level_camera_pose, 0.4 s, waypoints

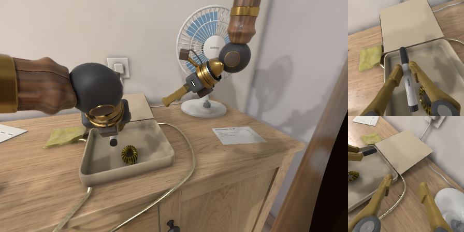R 1 150 466, -69 62 39, 49 0 87, 62. L -163 196 355, -25 67 70, 94 0 34, 15. Camera 1067, 1 42 91, 100 -1 0
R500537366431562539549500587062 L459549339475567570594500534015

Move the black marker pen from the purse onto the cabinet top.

L439548323475567570594500534009
